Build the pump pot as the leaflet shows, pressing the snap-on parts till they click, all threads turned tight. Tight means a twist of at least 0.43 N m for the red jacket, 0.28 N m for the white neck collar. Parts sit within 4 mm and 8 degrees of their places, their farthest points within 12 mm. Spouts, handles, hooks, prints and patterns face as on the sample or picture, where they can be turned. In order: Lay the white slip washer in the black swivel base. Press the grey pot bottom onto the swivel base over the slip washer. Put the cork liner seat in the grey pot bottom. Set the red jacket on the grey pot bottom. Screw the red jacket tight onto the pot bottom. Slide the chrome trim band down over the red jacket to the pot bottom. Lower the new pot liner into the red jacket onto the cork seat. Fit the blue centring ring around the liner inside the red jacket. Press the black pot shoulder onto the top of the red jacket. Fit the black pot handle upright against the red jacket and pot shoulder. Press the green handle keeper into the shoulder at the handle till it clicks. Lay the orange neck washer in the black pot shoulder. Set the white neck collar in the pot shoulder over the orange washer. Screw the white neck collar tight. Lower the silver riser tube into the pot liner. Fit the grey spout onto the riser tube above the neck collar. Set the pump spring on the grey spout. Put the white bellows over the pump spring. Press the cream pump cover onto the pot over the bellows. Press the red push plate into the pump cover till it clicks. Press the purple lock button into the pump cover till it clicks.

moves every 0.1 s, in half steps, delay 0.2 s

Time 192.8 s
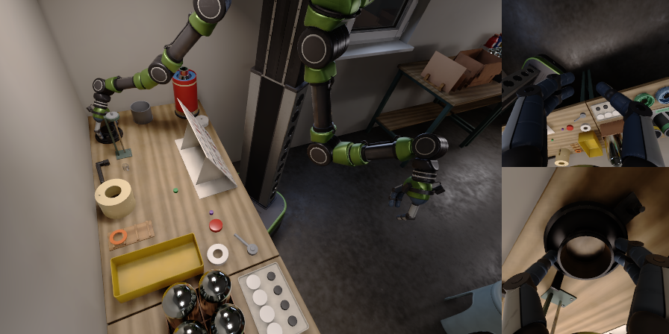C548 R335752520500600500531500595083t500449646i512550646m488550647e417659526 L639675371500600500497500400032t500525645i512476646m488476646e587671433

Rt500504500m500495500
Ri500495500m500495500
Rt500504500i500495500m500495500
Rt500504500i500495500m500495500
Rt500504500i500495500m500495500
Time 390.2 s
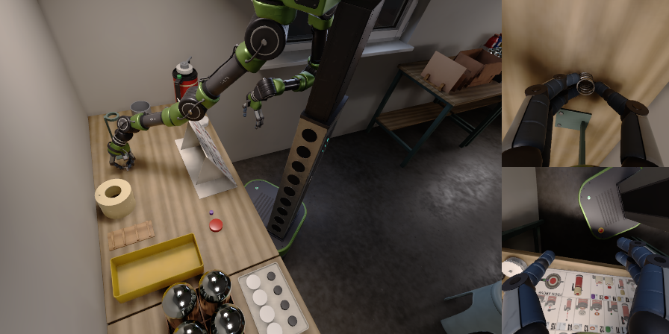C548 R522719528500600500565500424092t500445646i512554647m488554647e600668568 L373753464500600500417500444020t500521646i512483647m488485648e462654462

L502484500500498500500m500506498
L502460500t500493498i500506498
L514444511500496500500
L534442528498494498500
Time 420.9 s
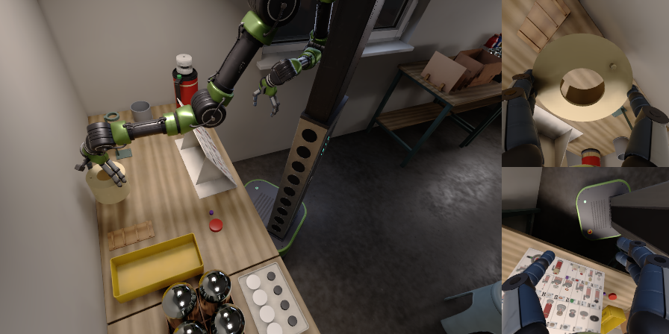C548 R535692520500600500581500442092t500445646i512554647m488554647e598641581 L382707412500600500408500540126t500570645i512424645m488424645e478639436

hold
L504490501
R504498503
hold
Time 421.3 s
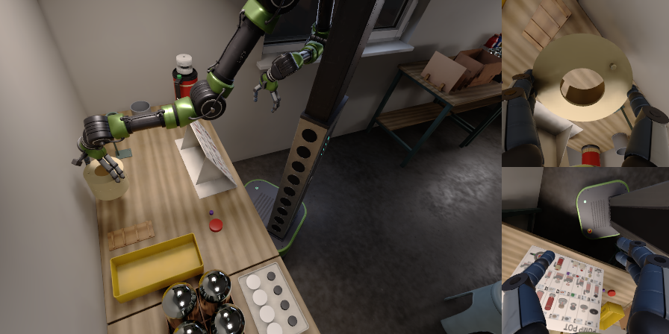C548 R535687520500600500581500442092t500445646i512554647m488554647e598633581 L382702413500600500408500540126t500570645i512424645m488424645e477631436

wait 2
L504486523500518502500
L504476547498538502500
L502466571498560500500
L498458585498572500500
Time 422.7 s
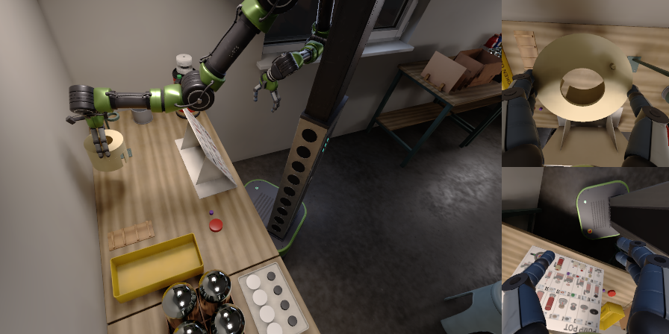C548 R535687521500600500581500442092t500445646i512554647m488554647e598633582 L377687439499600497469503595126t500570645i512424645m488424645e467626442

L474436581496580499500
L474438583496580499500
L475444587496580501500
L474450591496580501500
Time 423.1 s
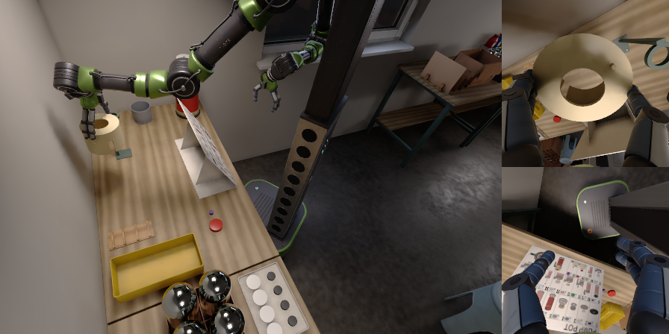C548 R535687521500600500581500442092t500445646i512554647m488554647e598633582 L372677452498600496515505599126t500570645i512424645m488424645e456618446

L478462596497580504500
L480472602497580504500
L486484607497580506500
L493492610497580508500
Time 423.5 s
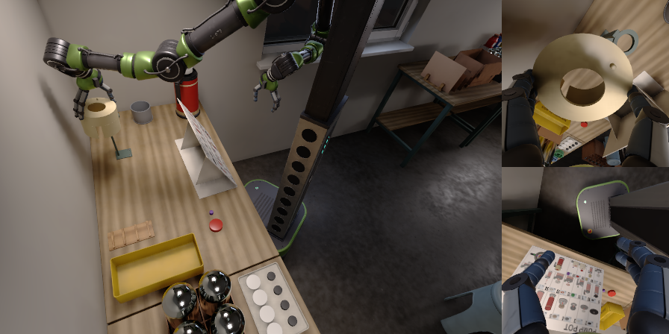C548 R535687521500600500581500442092t500445646i512554647m488554647e598633582 L367670464495600494553507585126t500570645i512424645m488424645e446607454

L501496610499580508500
L510496609499582508500
L518496607497582506500
L525494604497582506500
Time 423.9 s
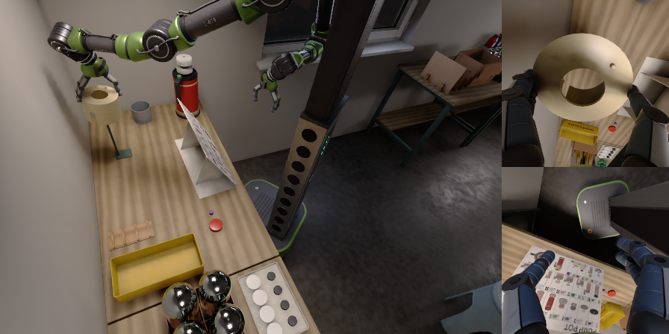C548 R535687521500600500581500442092t500445646i512554647m488554647e598633582 L364668484489599497587511548126t500570645i512424645m488424645e440597465

L529494600497580506500
L532494599497580506500
L534492599495580505500
L536490597495580505500
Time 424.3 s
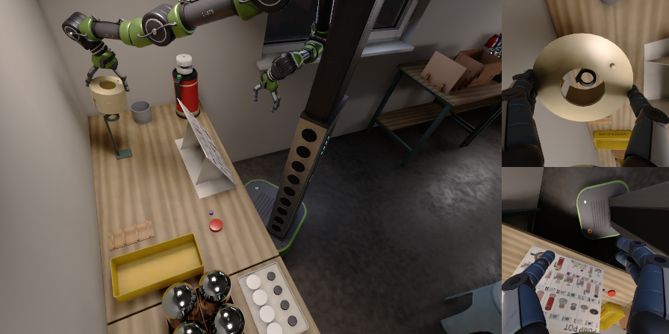C548 R535687521500600500581500442092t500445646i512554647m488554647e597633582 L366668500486599501599514509126t500570645i512424645m488424645e439591476

L540486598495580503500
L542482597495580503500
L546476597494580501500
L549472596494580499500
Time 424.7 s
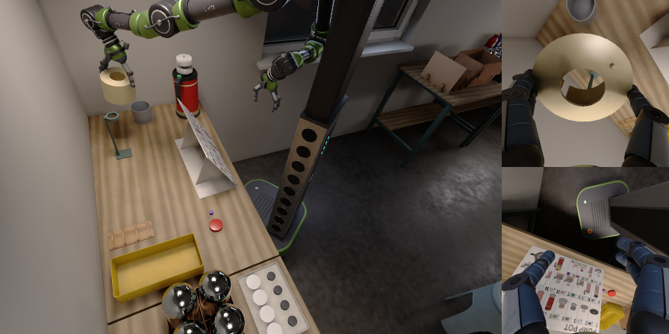C548 R535687521500600500581500442092t500445646i512554647m488554647e597633582 L372667518484599506589517459126t500570645i512424645m488424645e442589487

L551466596492580499500
L552460598492580499500
L556456601492580499500
L558450601492580497500
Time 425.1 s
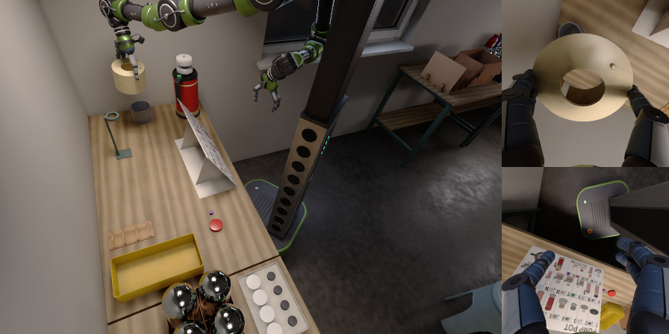C548 R535687521500600500581500442092t500445646i512554647m488554647e597633582 L379664534488599509562515423126t500570645i512424645m488424645e447588498

L564446600492580497500
L566442601492582497500
L574438600492582497500
L580436601492580497500
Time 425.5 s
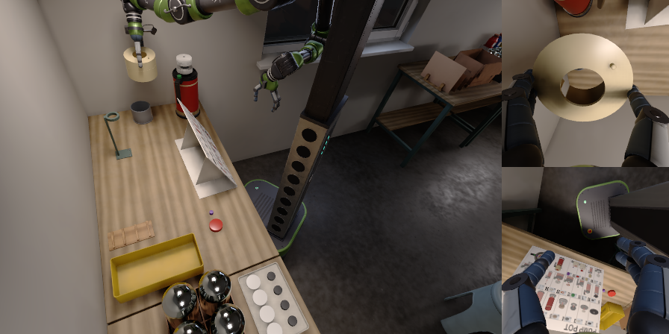C548 R535687521500600500581500442092t500445646i512554647m488554647e597633582 L388656551494599509521510403126t500570645i512424645m488424645e453586508

L591436599492580497500
L600440594494580499500
L609452588494580499500
L614466578494580501500
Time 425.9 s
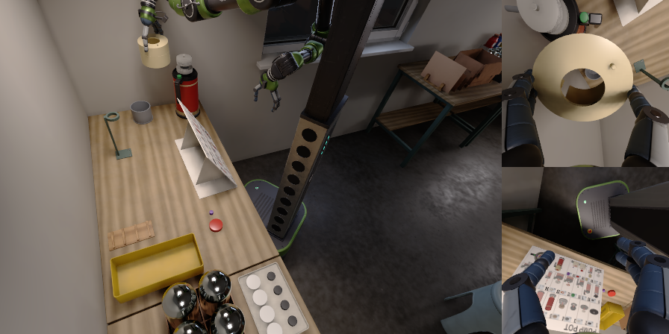C548 R535687521500600500581500442092t500445646i512554647m488554647e597633582 L400647569499600506475506403126t500570645i512424645m488424645e462587517

L609486565494576501500
L597504551493572503500
L575516533495558503500
L552522519497546504500
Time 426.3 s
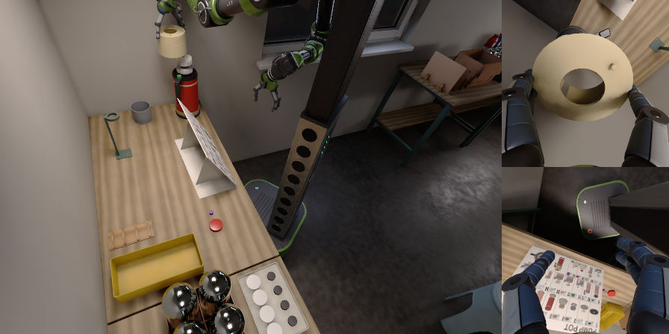C548 R535687521500600500581500442092t500445646i512554647m488554647e598633582 L418640583501600502435502424126t500570645i512424645m488424645e475594522

L529516507500528502500
hold
Lt500450502i500547507
hold
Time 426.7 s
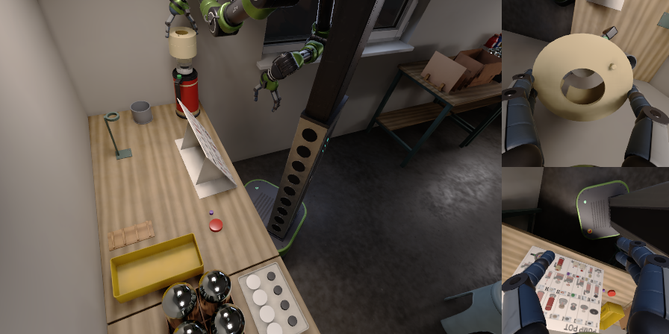C548 R535687521500600500581500442092t500445646i512554647m488554647e598633582 L428644588499600500416499446126t500570645i512424645m488424645e483601521

hold
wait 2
L501498494
hold
hold
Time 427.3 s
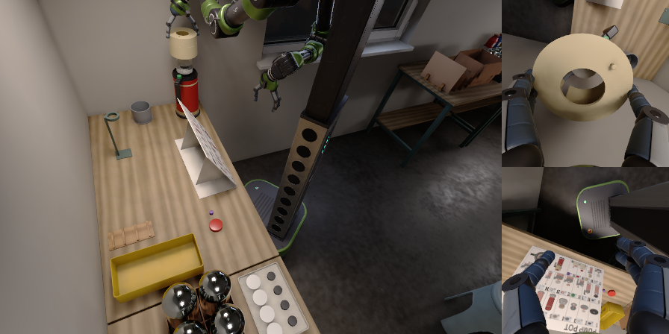C548 R535687521500600500581500442092t500445646i512554647m488554647e598633582 L428644588499600500415499448126t500570645i512424645m488424645e484602521

L501498494
hold
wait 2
L497512493
L495528493
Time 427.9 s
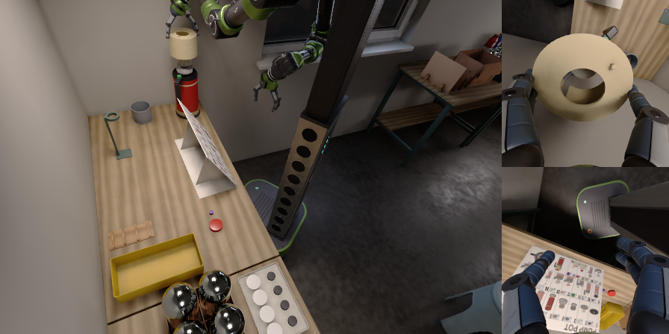C548 R535687521500600500581500442092t500445646i512554647m488554647e598633582 L428644587499600500415500448126t500570645i512424645m488424645e484602521

L495546493
L497552493
L499552496
L501542496
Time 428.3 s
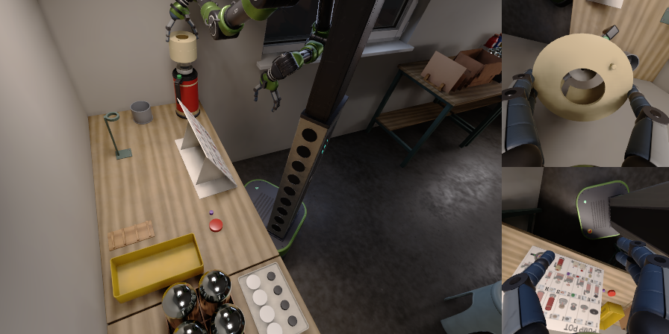C548 R535687521500600500581500442092t500445646i512554647m488554647e598633582 L428648587499600500415499448126t500570645i512424645m488424645e483603520

L503528496
L503512496
hold
hold
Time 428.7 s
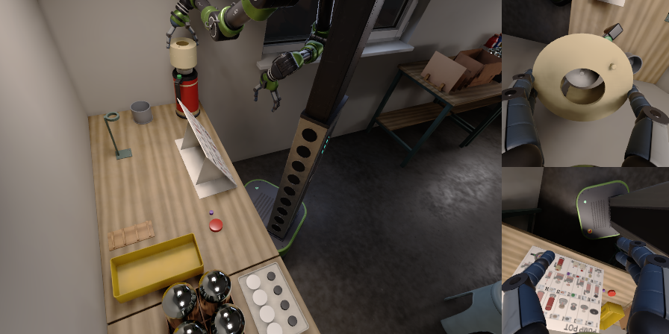C548 R535687521500600500581500442092t500445646i512554647m488554647e598633582 L428656587500600500415500448126t500570645i512424645m488424645e484604520

hold
L500502498
L500506498
L500510498
L501512496
L501512496
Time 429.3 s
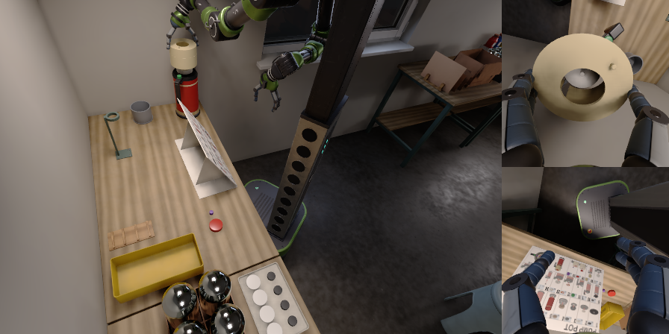C548 R535687521500600500581500442092t500445646i512554647m488554647e598633582 L428657587499600500415500448126t500570645i512424645m488424645e484604520

L501512496
L501510496
L501508496
L501506496
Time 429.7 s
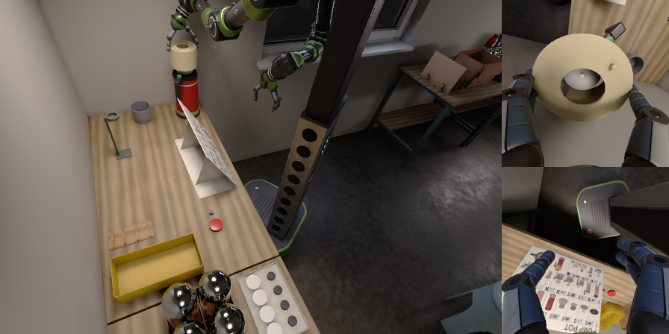C548 R535687521500600500581500442092t500445646i512554647m488554647e598633582 L427660587499600500415500448126t500570645i512424645m488424645e484604520

hold
L503502496
hold
L503502496
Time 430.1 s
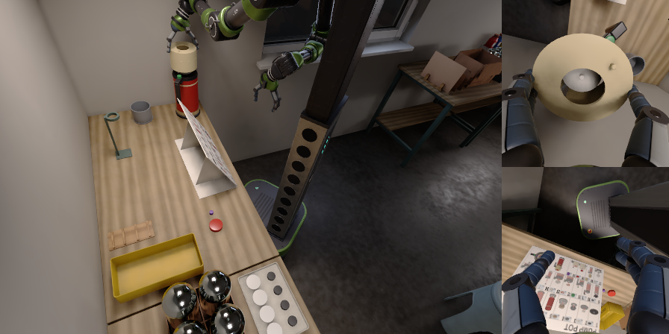C548 R535687521500600500581500442092t500445646i512554647m488554647e598633582 L427661587499600500415500448126t500570645i512424645m488424645e484604520

L501502496
L501504496
L500506498
L500508498
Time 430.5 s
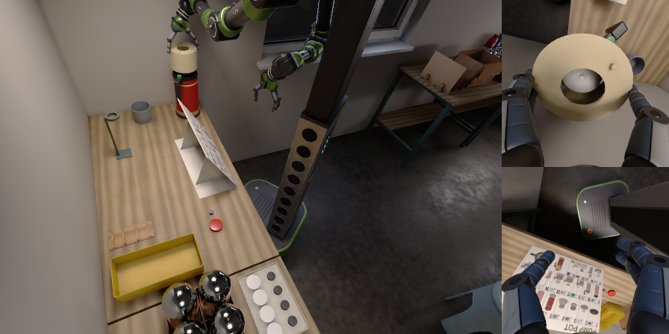C548 R535687521500600500581500442092t500445646i512554647m488554647e598633582 L428662587499600500415499448126t500570645i512424645m488424645e484604520

L501510496
L501512496
L501512496
L501512496i500548507
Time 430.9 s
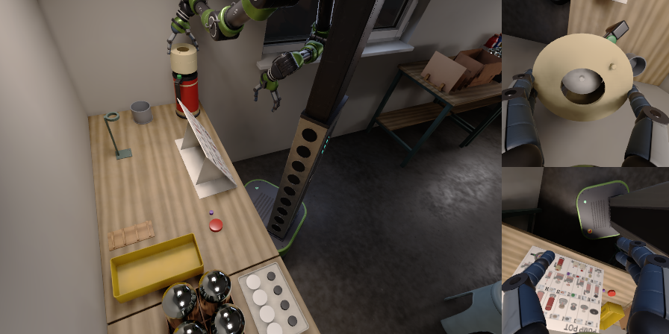C548 R535687521500600500581500442092t500445646i512554647m488554647e598633582 L427664587499600500415500448126t500570645i512424645m488424645e484604520

L503512496
L503512496
L503512496
L501512496
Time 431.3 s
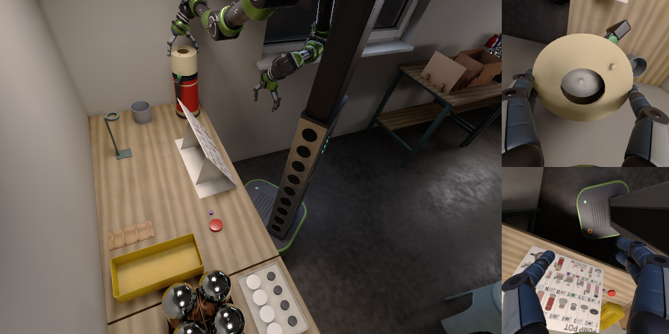C548 R535687521500600500581500442092t500445646i512554647m488554647e598633582 L427666587499600500415500448126t500570645i512424646m488424645e483603520

L501510496
hold
L500502498
L500502498
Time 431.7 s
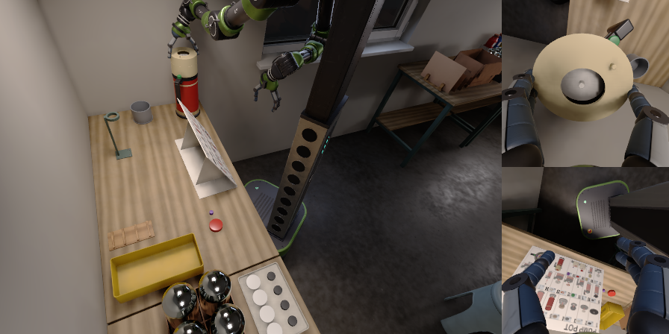C548 R535687521500600500581500442092t500445646i512554647m488554647e598633582 L428669587499600500415499448126t500570645i512424646m488424645e483603520

L501502496
hold
L503504496
L503506496
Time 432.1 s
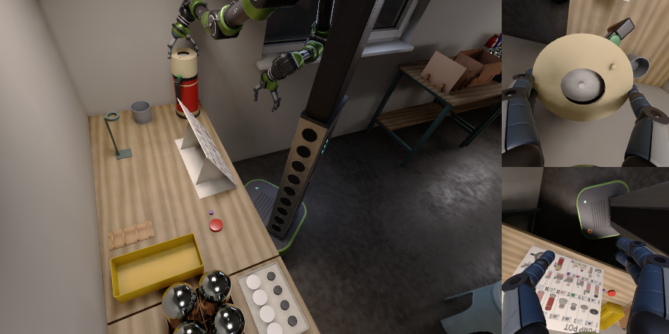C548 R535687521500600500581500442092t500445646i512554647m488554647e598633582 L427669587499600500415500448126t500570645i512424646m488424645e483603520

L501498496500500500500
hold
L500490498
hold
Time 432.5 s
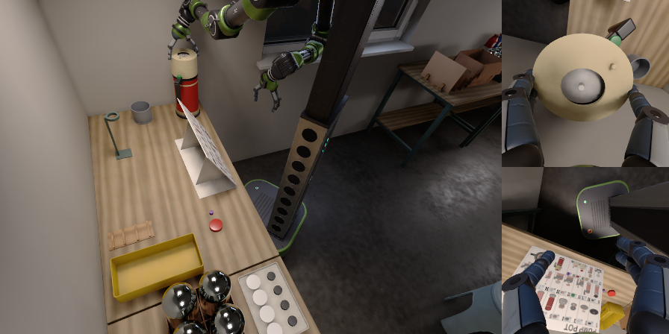C548 R535687521500600500581500442092t500445646i512554647m488554647e598633582 L428670587500600500415500448126t500570645i512425646m488424645e483603520

hold
hold
hold
L501494496
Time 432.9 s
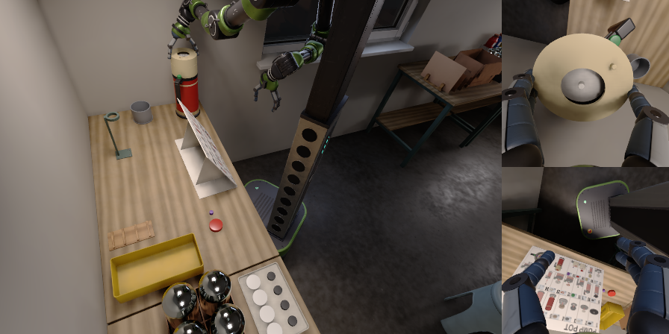C548 R535687521500600500581500442092t500445646i512554647m488554647e598633582 L427670587500600500415500448126t500570645i512425646m488424645e483603520

L501492496
hold
hold
hold
hold
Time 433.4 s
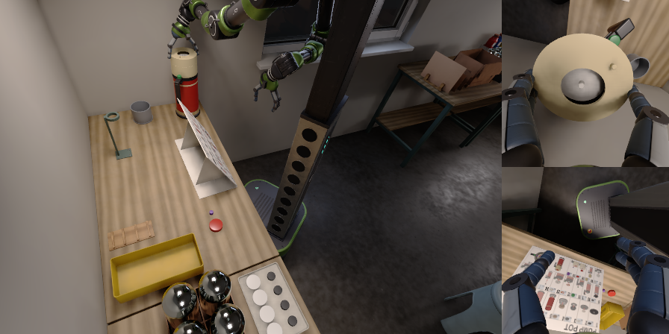C548 R535687521500600500581500442092t500445646i512554647m488554647e598633582 L427669587500600500415500448126t500570645i512425646m488424646e483603520

L503498496
L503500496
L503502496
hold
L501502496
hold
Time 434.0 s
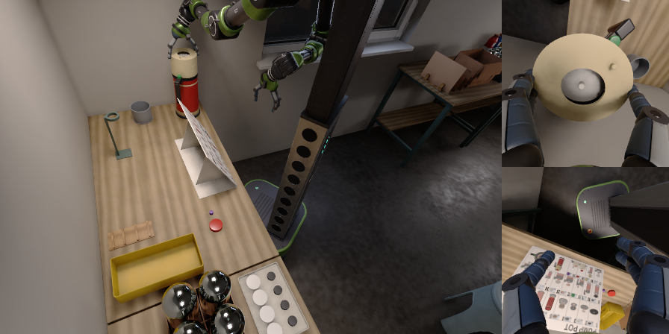C548 R535687521500600500581500442092t500445646i512554647m488554647e598633582 L428670587500600500415500448126t500570645i512425646m488424645e483603520

L501502496
L501502496
L501504496
L501506496
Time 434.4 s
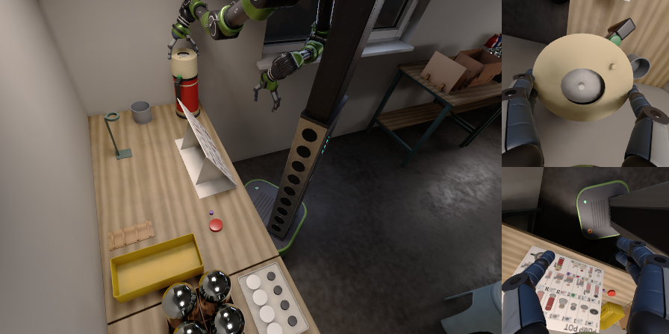C548 R535687521500600500581500442092t500445646i512554647m488554647e598633582 L428670587500600500415500448126t500570645i512425646m488424645e483603520

L501506496
hold
hold
hold
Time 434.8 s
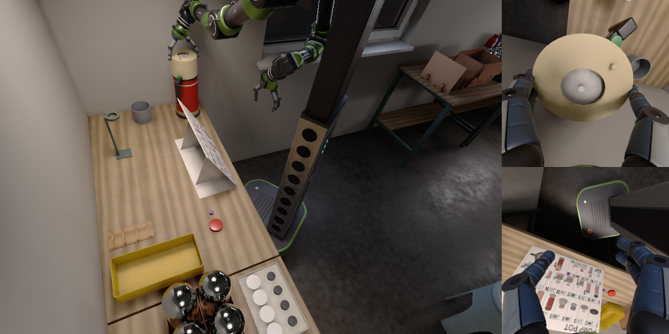C548 R535687521500600500581500442092t500445646i512554647m488554647e598633582 L428672587500600500415500448126t500570645i512424646m488424645e483603520

L503504496
L503506496
L503508496
hold
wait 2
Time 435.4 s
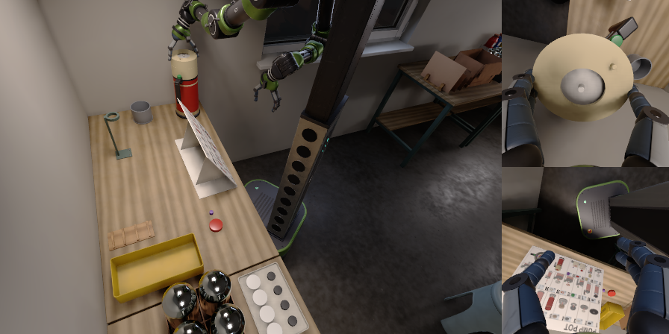C548 R535687521500600500581500442092t500445646i512554647m488554647e598633582 L428672587500600501415500448126t500571645i512424646m488424645e483602521

L503512494500500500500
L503516494
hold
hold
hold
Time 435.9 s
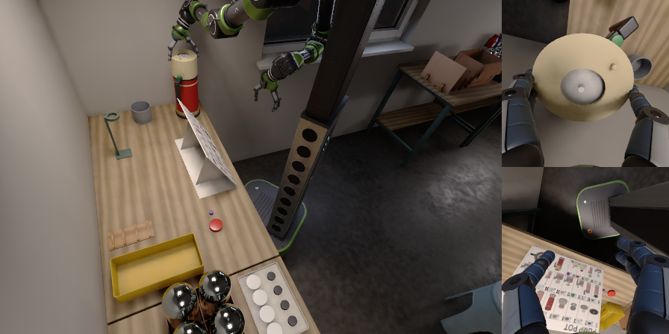C548 R535687521500600500581500442092t500445646i512554647m488554647e598633582 L427672587500600501415500448126t500571645i512424646m488424645e483602521

L501518492
L503522492
L503526492
L504530490t500446501i500541507m500542507
hold
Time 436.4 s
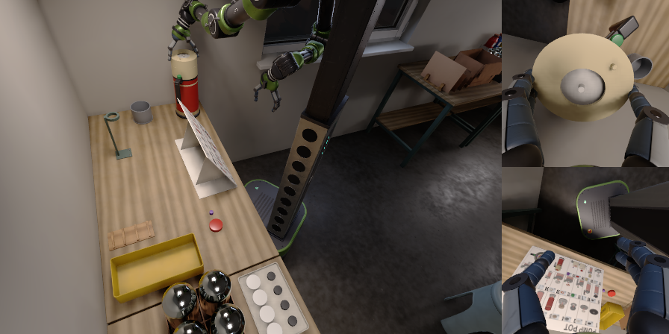C548 R535687521500600500581500442092t500445646i512554647m488554647e598633581 L427672587500600501415501448126t500571645i512424645m488424645e483602521

hold
hold
hold
L503512494t500460504i500532508m500532508
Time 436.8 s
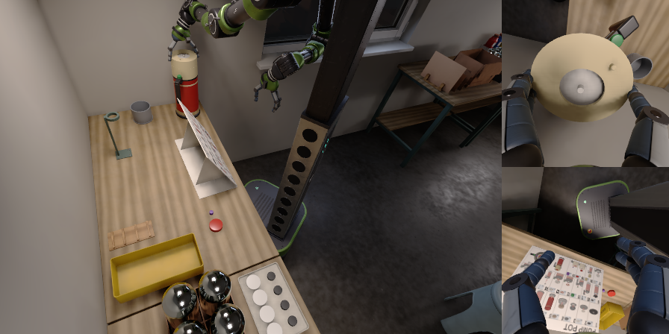C548 R535687521500600500581500442092t500445646i512554647m488554647e598633581 L427672587500600502415500448126t500569645i512423645m488423645e482602521

L503500496500500500500t500487503i500511504m500511504
L501498496t500501500i500499500m500499500
Lt500502500i500498499m500498499
Lt500503500i500497498m500497498
L503494494t500503501i500497498m500497498
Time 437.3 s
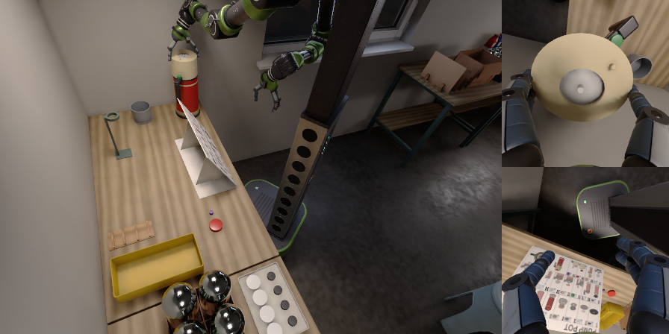C548 R535687521500600500581500442092t500445646i512554647m488554647e598633581 L427672587500600501415500448126t500571645i512422644m488422644e483603520

L503480496t500511496i500494495m500494495
L503462496i500495496m500495496
L500448498t500506497i500499499m500499499
L501442496i500503502m500503502
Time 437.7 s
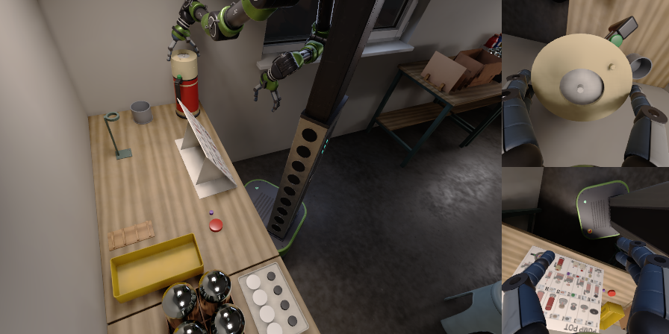C548 R535687521500600500581500442092t500445646i512554647m488554647e598633582 L427672587500600501415500448126t500576644i512418642m488418642e483604520

L501446496i500504503m500504503
L501456496
L503472496
L501484496
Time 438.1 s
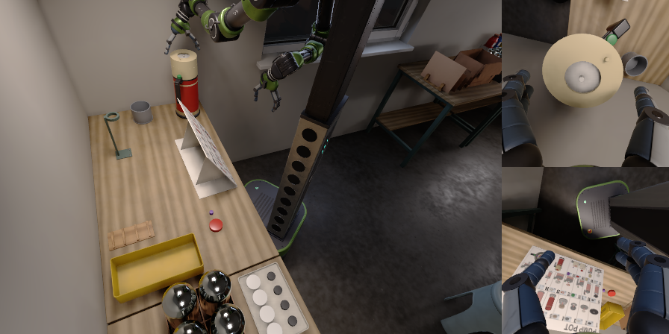C548 R535687521500600500581500442092t500445646i512554647m488554647e598633582 L427663587499600502415500448126t500582641i512418641m488417641e484605519

hold
hold
hold
L490502466505488495500t500496502i500503502m500504502
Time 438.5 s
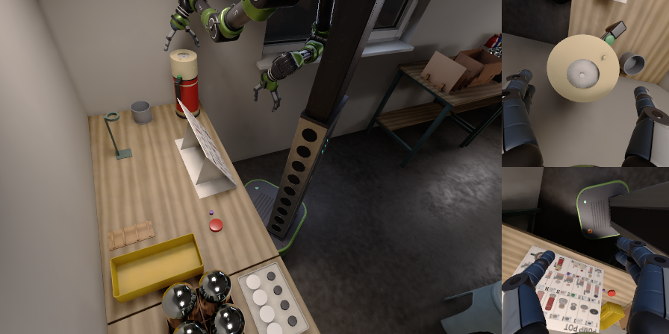C548 R535687521500600500581500442092t500445646i512554647m488554647e598633582 L427660587499600501415500448126t500582641i512419642m488419642e484605519

L479504433508476489500t500488504i500511504m500511504
L465508397513464486500i500511504m500511504
L460510376515458482500i500510503m500509503
L459516363515454482500t500488501i500511501m500511501
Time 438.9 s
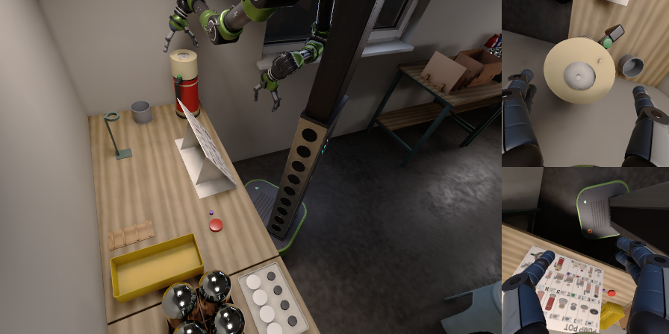C548 R535687521500600500581500442092t500445646i512554647m488554647e598633582 L426660583502600503418503443126t500579643i512422644m488422644e483607516

L463522360515452482500t500487500i500513500m500513500
L471536361515452484500t500488500i500512500m500512500
L478550366512452488500t500488500i500511500m500512500
L485564372510452490500t500488500i500512500m500512500
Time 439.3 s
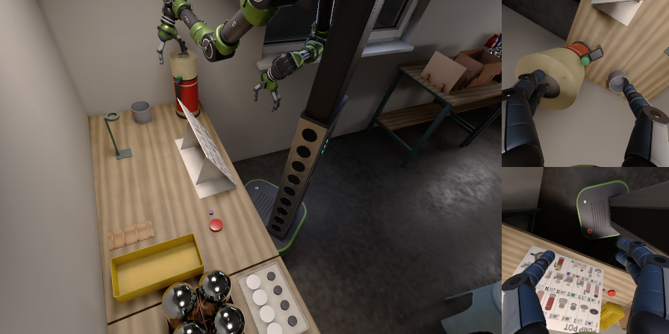C548 R535687521500600500581500442092t500445646i512554647m488554647e598633582 L419662563509599513435516426110t500564646i512437647m488437647e480618502

L493574377510452491500t500488500i500512500m500512500
L499582378507452493500t500499500i500501500m500501500
L506584379505452493500t500487500i500509500m500510500
L512584380503452492500t500496500i500503500m500504500
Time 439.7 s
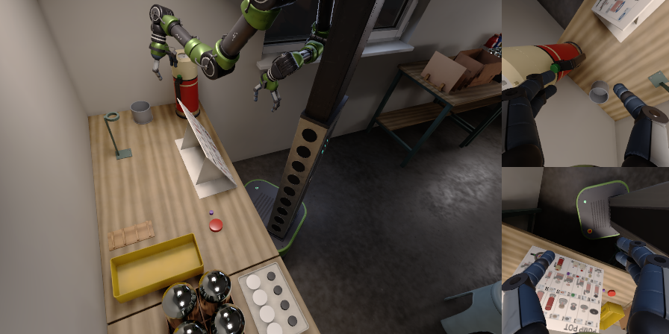C548 R535687521500600500581500442092t500445646i512554647m488554647e598633582 L416672542511597523459525412082t500550645i512451647m488451647e481627487

L516584381501450492500t500488499i500510500m500510500
L518582381501448492500t500472494i500524497m500523497
L523580380500446490500t500502500i500501500m500499500
L527576379500446490500m500495500
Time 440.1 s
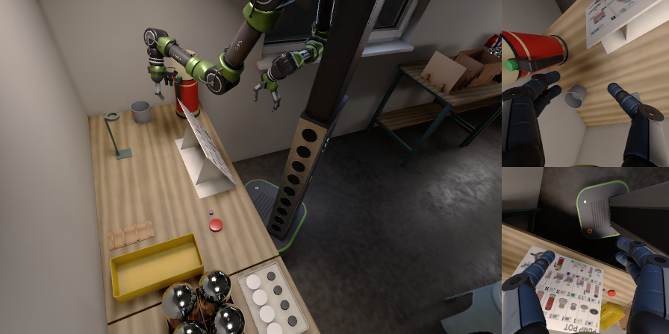C548 R535687521500600500581500442092t500445646i512554647m488554647e598633582 L417686522507596528486529405068t500542645i512456647m488457647e487634475

L529574379498444489500
L533570378498444489500
L535568376498442489500
L540566375496442489500
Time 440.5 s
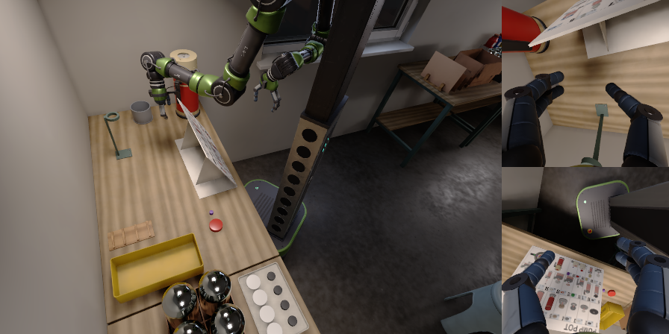C548 R535687521500600500581500442092t500445646i512554647m488554647e598633582 L421699503504595530517529406065t500541645i512459647m488459647e494638465

L542564375496440487500
L544560376496440487500
L546558376496438487500
L548554376494438487500
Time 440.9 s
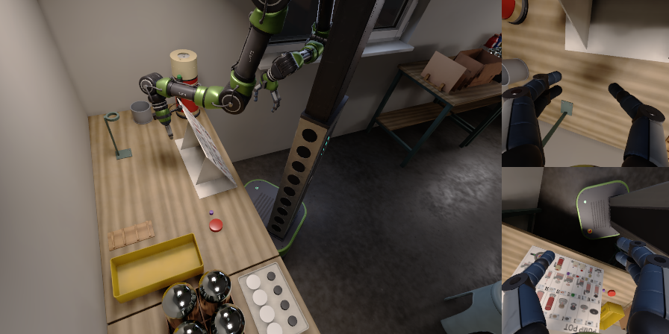C548 R535687521500600500581500442092t500445646i512554647m488554647e598633582 L426710482500595530549526417069t500544645i512458647m488457646e500640458

L550552377494436487500
L553550377494436487500
L558550376494436489500
L562548377492434488500
